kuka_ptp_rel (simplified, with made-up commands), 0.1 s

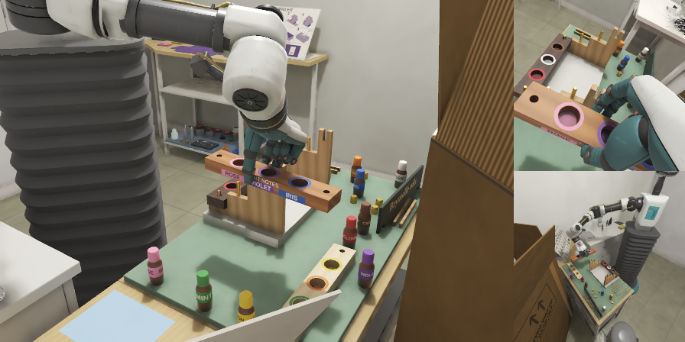R joints -4 74 72 116 -76 -63, 322 -549 200, -18 19 -97, 75 67 -1, 38, tips 16 20 124, 24 73 125, 6 73 125, -10 42 56, -22 42 51. Torso joints 450. Base. Camera 175 -1184 513, 20 88 -43, 98 -22 0

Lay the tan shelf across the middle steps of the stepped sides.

PTP_REL {A1 0.40, A2 -0.07, A3 3.18, A4 -2.14, A5 3.58, A6 6.91}
GRIP(23.8)
